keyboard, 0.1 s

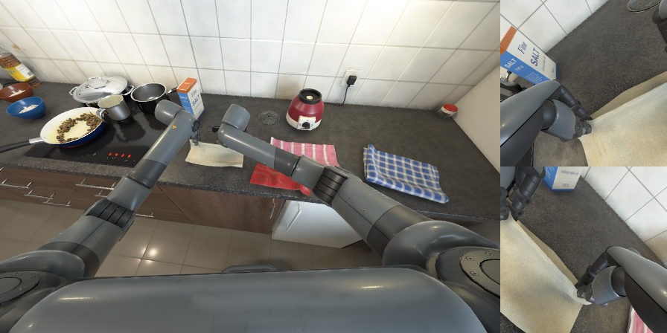R -62 565 505, 1 99 -17, -4 17 98, 0, tips 15 45 123, 24 51 125, 6 51 126, -13 47 121. L -241 563 530, 0 99 -16, -4 -16 -99, 0, tips 15 -40 124, 24 -51 125, 6 -51 126, -13 -48 121. Base. Head -2 55. Camera 1511, 0 82 57, 100 0 0

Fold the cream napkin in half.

R> f5 w3 L> d1 f4 w3 k1
